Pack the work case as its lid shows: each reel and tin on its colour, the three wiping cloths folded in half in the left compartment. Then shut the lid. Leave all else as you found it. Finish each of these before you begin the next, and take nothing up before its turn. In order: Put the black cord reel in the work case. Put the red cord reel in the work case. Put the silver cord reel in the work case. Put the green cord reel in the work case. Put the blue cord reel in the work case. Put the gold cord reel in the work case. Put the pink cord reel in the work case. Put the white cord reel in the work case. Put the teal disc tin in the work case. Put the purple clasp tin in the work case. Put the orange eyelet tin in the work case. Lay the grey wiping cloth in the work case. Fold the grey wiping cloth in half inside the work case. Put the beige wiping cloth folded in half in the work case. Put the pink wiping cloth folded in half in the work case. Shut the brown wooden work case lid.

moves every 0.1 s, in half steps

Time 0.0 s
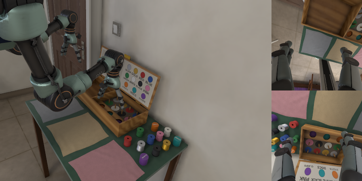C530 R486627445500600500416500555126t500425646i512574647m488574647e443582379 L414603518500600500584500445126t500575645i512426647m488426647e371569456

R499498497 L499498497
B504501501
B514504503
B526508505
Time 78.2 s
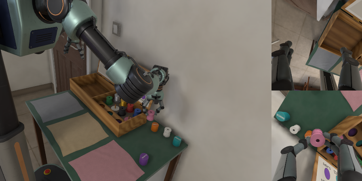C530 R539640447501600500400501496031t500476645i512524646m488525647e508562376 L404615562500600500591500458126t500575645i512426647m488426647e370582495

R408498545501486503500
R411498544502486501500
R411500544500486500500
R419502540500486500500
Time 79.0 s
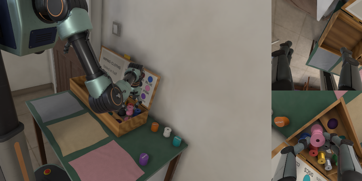C530 R513646460500600500401500483031t500476645i512524646m488525647e486585385 L404615562500600500591500458126t500575645i512426647m488426647e370582495

R498514499
R499502497
hold
hold
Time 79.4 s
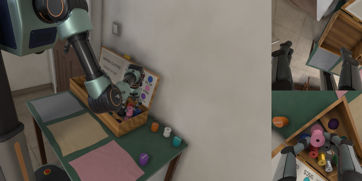C530 R513647460500600500401500483031t500476645i512524646m488525647e485586385 L404615562500600500591500458126t500575645i512426647m488426647e370582495

R498504499
R500510500
R500510500
R500510500
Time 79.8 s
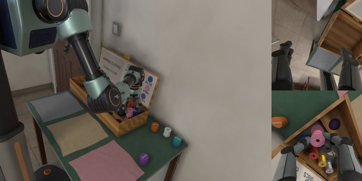C530 R513650460500600500401500483031t500476645i512524646m488525647e484586386 L404615562500600500591500458126t500575645i512426647m488426647e370582495

R498510499
R499510497
R499512497
R499514497
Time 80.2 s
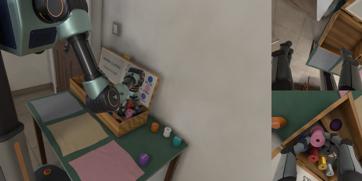C530 R513653460500600500401500483031t500476645i512524646m488525647e483587387 L404615562500600500591500458126t500575645i512426647m488426647e370582495

R498516499
R498518499
R498518499
R498514499501498498500
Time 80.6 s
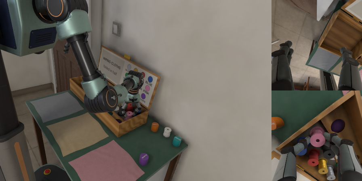C530 R513656460500600500401500483031t500476645i512524646m488525647e481588388 L404615562500600500591500458126t500575645i512426647m488426647e370582495

R499508497
hold
hold
hold
Rt500505499i500496499m500495499
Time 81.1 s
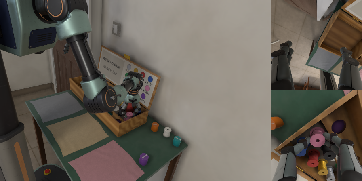C530 R513658460500600500402500482031t500476645i512524646m488525647e481589388 L404615562500600500591500458126t500575645i512426647m488426647e370582495

Rt500500501i500499500m500499500
Rt500499500i500502500m500502500
Rt500498499i500503500m500503500
Rt500497499i500504500m500504500
Rt500493500i500506500m500506500
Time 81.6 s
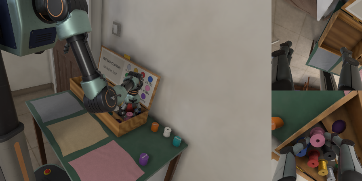C530 R513658460500600500402501482037t500474645i512527647m488528647e480589388 L404615562500600500591500458126t500575645i512426647m488426647e370582495

Rt500494500i500504500m500504500
Rm500502500
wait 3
Rm500499500
hold
hold
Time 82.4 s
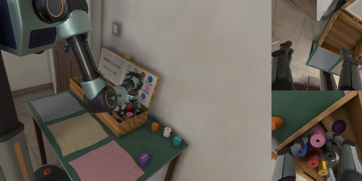C530 R513658460500600500402501482046t500468646i512531647m488531647e480589388 L404615562500600500591500458126t500575645i512426647m488426647e370582495

R498486499t500497500i500503500m500503500
R498470499
R503456497500502500500
R517448494500504500500
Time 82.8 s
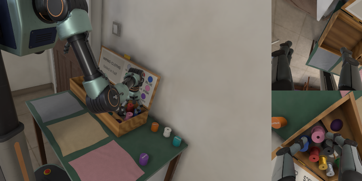C530 R514651460501600500401501483051t500465645i512533647m488534647e483587386 L404615562500600500591500458126t500575645i512426647m488426647e370582495

R545454487502512501500
R575466481506518500500
R588480477507524498500
R590488476507528498500
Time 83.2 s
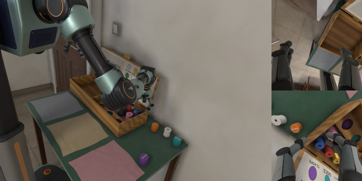C530 R531645456501600504400501498052t500465645i512534647m488534647e497577382 L404615562500600500591500458126t500575645i512426647m488426647e370582495

R593494475509530499500
R595498476511530500500
R595500474510530497500
R595502474510532497500
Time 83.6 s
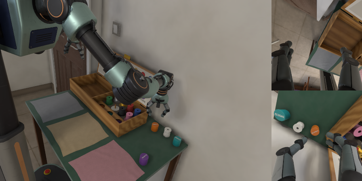C530 R550645452503599510402501519052t500465645i512534647m488534647e506568381 L404615562500600500591500458126t500575645i512426647m488426647e370582495

R588506477510532497500
R579512478510530497500
R559528484507522498500
R544544486503514497500
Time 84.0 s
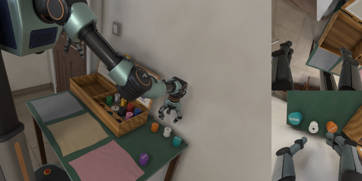C530 R569650447506599516409499540052t500465645i512534647m488534647e508567386 L404615562500600500591500458126t500575645i512426647m488426647e370582495

R522556493
R505560498
R498560499
R496554499
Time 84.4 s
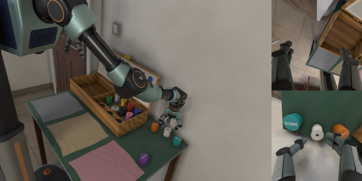C530 R571664447507599515409500541052t500465645i512534647m488534647e506573397 L404615562500600500591500458126t500575645i512426647m488426647e370582495

R496540499500500500500
R498526499
R498512499
hold
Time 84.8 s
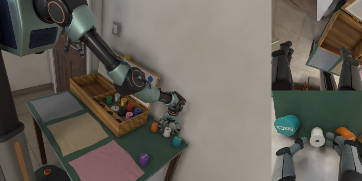C530 R571669447507599516409500541052t500465645i512534647m488534647e505575403 L404615562500600500591500458126t500575645i512426647m488426647e370582495

hold
hold
hold
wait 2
R497494501
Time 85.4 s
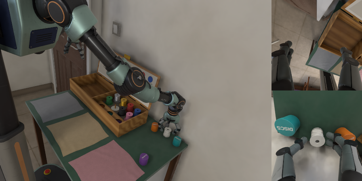C530 R571669447507599515409500541052t500465645i512534647m488534647e505575403 L404615562500600500591500458126t500575645i512426647m488426647e370582495

hold
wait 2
Rt500505500i500495500m500495500
hold
Rt500505500i500495500m500495500
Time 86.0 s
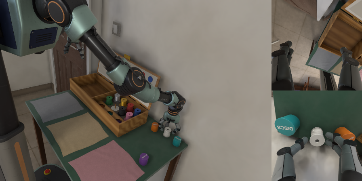C530 R571669447507599515409500541048t500467646i512532647m488532647e505575403 L404615562500600500591500458126t500575645i512426647m488426647e370582495

Rt500505500i500495500m500494500
Rt500505500i500495500m500494500
Rt500505500i500495500m500494500
Rt500505500i500495500m500494500
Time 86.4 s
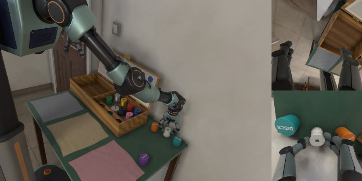C530 R571669447507599515409500541034t500474646i512525647m488525647e505575403 L404615562500600500591500458126t500575645i512426647m488426647e370582495

Rt500501500i500499500m500499500
Rt500504499i500497499m500497499
Rt500509497i500494498m500494498
Rt500512496i500492498m500491497
hold
Ri500491498m500491498
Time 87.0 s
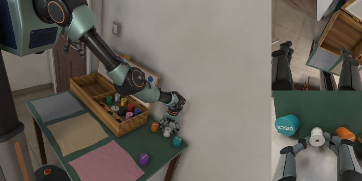C530 R571669447507599515409500541032t500475645i512524646m488523647e505575403 L404615562500600500591500458126t500575645i512426647m488426647e370582495

hold
hold
R497486497
R497472497
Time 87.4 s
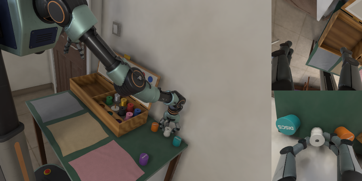C530 R571667447507599515409500541031t500475645i512524646m488523647e505575402 L404615562500600500591500458126t500575645i512426647m488426647e370582495

R496456499
R496442499
R499428497
R496418499
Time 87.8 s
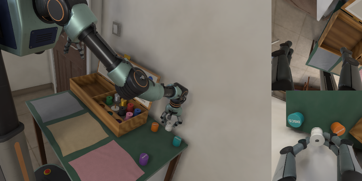C530 R571654447507599515409500542031t500475645i512524646m488523647e507571392 L404615562500600500591500458126t500575645i512426647m488426647e370582495

R485416505
R470420512500498500500
R446442525500492500500
R423466533502486501500
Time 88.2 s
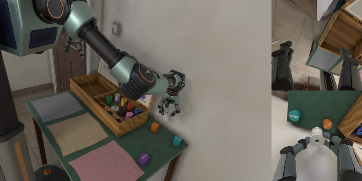C530 R562640451507599516407501538031t500475645i512524646m488523647e510563382 L404615562500600500591500458126t500575645i512426647m488426647e370582495

R415484539502486501500
R412494542500486500500
R409498543499486502500
R410498541499486502500
